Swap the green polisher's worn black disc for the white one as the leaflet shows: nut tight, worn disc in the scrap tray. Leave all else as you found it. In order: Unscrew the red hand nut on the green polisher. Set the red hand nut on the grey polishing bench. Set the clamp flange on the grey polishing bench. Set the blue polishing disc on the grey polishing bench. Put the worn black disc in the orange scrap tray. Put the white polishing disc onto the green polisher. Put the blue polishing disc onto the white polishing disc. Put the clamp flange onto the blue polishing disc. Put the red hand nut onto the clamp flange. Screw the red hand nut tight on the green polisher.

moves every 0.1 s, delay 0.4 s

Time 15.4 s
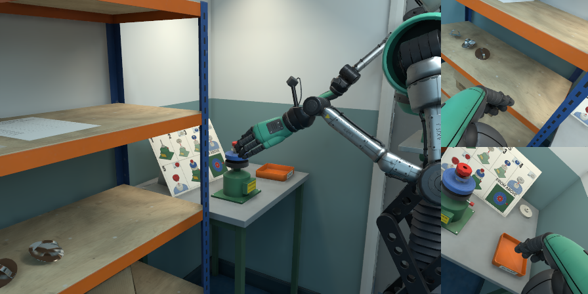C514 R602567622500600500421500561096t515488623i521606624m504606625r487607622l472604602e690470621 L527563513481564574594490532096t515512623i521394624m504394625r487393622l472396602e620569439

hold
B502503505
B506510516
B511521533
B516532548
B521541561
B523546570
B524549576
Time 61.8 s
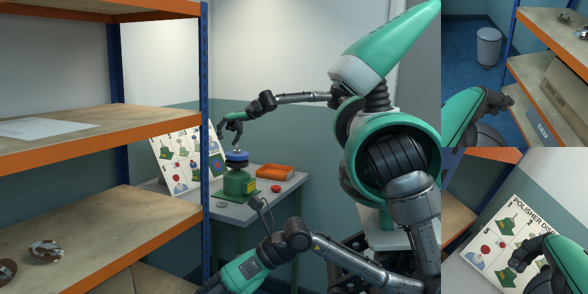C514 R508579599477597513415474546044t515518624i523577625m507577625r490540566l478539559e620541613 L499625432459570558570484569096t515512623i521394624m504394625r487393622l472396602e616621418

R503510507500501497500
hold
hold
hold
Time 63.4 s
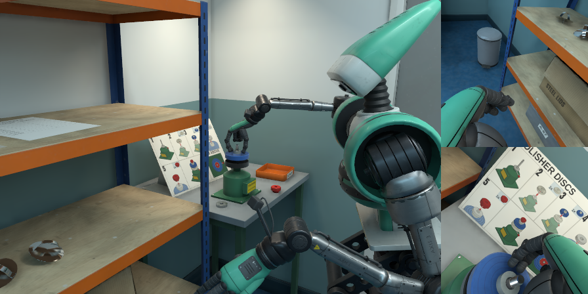C514 R517595617500600500413500549044t515517624i523576625m507577625r490540566l478539560e624551614 L499625432459570558570484569096t515512623i521394624m504394625r487393622l472396602e616621418

Rt500502500i500497500m500498500
R500498500500501500500t501513498i500494499m500495499r500500498l501500499
Rt502524493i499489497m499489496r500500497l501500497
Rt500498500i500499500m500499500r500501500l501500500
Ri501504501m500498502r500500501l500500501
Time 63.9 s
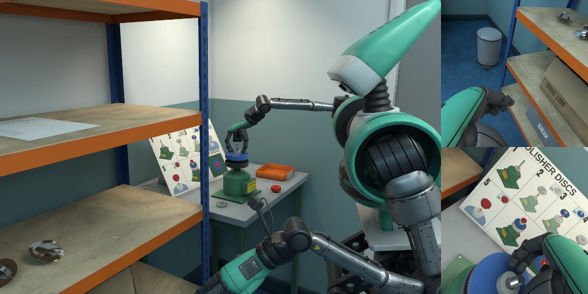C514 R517595617500600500412500548039t515520624i523574625m507574625r490540566l478539560e624552614 L499625432459570558570484569096t515512623i521394624m504394625r487393622l472396602e616621418

Rt501506499i500498500m500499501r500500501l500500501
Rt502521495i499491498m500492497r500500497l500501498
R501499500t503532489i498485496m499488494l501500497
R500488500r500500497l501500497
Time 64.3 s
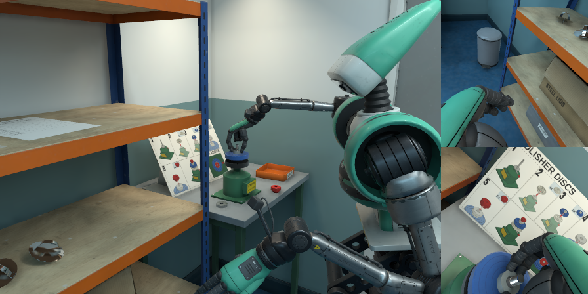C514 R517595617500600500413500549025t515528623i523568624m506567623r490540564l479539558e624551614 L499625432459570558570484569096t515512623i521394624m504394625r487393622l472396602e616621418

R499475500t503529489i498486496m500488495r500500497l500500498
R500459501m500488496l500500498
R501449503t502526490i499487496m500489496r500500497l500500498
R513462515500502500500t502523492i499488497m500490497l500501498
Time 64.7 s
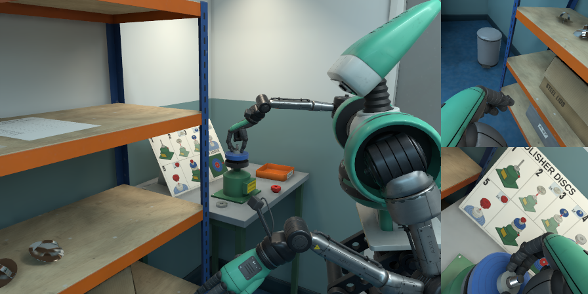C514 R517595617500600500413500549022t515528624i523567624m506565624r490540563l479540557e624552614 L499625432459570558570484569096t515512623i521394624m504394625r487393622l472396602e616621418

R526486529500503500500t501519494i499490498m500492497r500501497l500501498
R536510539499504500500t501517495i499491498m500493497l500501498e516564496
R538520541499504500500t501514496i499493498m500494498l500501498e515562491
R538526540500504499500t501512497m500495498r499501499
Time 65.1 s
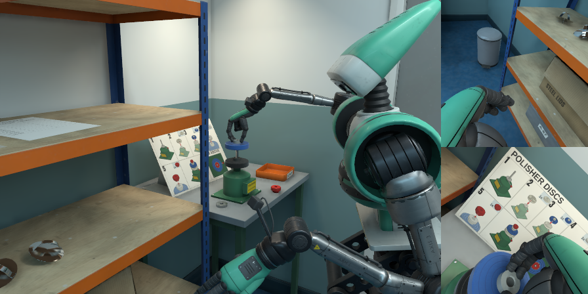C514 R518581618500600500413500549022t516529624i523567625m506565624r490540560l479539554e623547614 L499625432459570558570484569096t515512623i521394624m504394625r487393622l472396602e616621418

R536530538501504499500t501511497l500501499
R531536533501504499500t501513496r500501499
R527544528500505499500t501516496i499492498m500494498r500501499
R519552520500504499500t501518495i499491498m500493498r500502499
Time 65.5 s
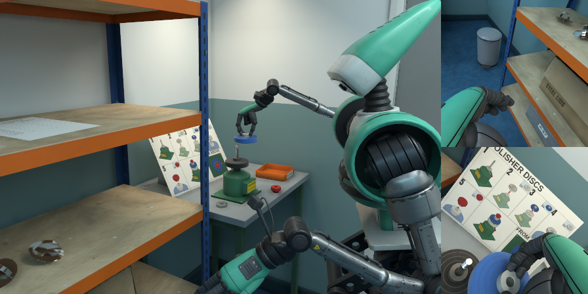C514 R529581631499600499415499553023t515529624i524567625m506566625r490541557l478541552e628567612 L499625433459570558570484569096t515512623i521394624m504394625r487393622l472396602e616621418

R512556512501504499500t502519494m500492497
R505559505501504499500t502517495e512519485
R502559501500504500500t501516495m499493497e510516486
R501555500500504500500t501515496i498491498
